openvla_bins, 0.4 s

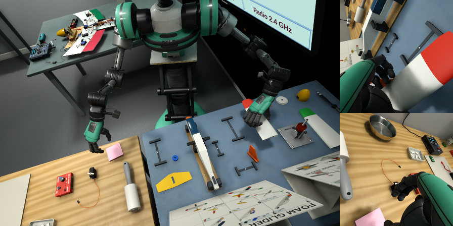R -293 143 860, 16 59 79, -48 75 -46, 44, tips 15 17 124, 24 77 125, 6 77 125, -10 40 66, -21 39 59. L 410 36 863, 39 78 48, 90 -43 -3, 58, tips 14 -11 126, 24 -84 105, 4 -84 111, -13 -79 106, -31 -68 91. Base. Camera 861, -14 -59 -79

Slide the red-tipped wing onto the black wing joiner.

128 128 128 128 128 128 118 128 128 128 128 128 128 128 128 128 128 128 128 128 128 128 74 125 108 127 124 122 111 128 128 128 128 128 128 128 128 128 128 128 128 128 128 128 128 128 128
